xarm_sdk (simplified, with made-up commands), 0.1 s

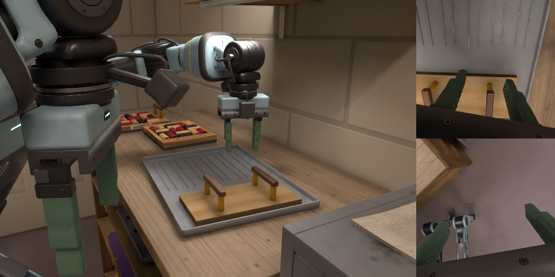R 403 -364 192, 0 0 -100, 0 -100 0, 110. L 607 123 103, -1 0 -100, 99 14 -1, 54. Base. Camera 509 -666 369, 2 95 -30, 100 -3 -2
right.set_servo_cartesian([402.7, -364.0, 192.2, 179.9, 0.0, 0.0])
right.set_gripper_position(850)
left.set_servo_cartesian([607.3, 123.0, 103.1, -179.5, 0.2, 98.0])
left.set_gripper_position(419)
base.move(0.0, 0.0, 0.0)

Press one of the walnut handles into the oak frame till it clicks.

right.set_servo_cartesian([402.8, -363.8, 192.4, 180.0, 0.0, 0.0])
left.set_servo_cartesian([630.1, 77.0, 101.7, -180.2, 0.4, 106.2])
base.move(-0.1, 0.0, 0.0)
